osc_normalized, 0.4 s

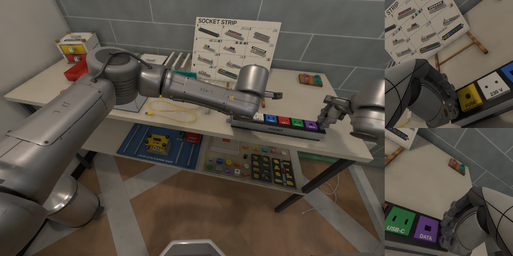R 537 -512 917, 0 0 -100, 86 -52 1, 16, tips 16 32 134, 27 62 135, 10 67 135, -11 46 60. L 615 -207 917, 0 1 -100, -99 13 0, 14, tips 16 -33 134, 27 -60 134, 8 -67 136, -11 -46 60. Base. Camera 133 -7 1369, 66 -2 -75, -3 -100 0

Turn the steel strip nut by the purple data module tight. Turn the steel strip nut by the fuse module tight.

[0.000, 0.000, 0.000, 0.000, 0.000, 0.000, 0.62, -0.008, -0.081, 0.020, 0.011, 0.041, 0.011, 0.017, 0.047, 0.016, 0.000, 0.000, 0.000, -0.002, 0.000, 0.000, 0.000, 0.000, 0.000, 0.70, -0.006, 0.070, 0.013, 0.003, -0.033, 0.009, -0.010, -0.051, 0.021, 0.000, 0.001, 0.009, 0.000, 0.000, 0.000]
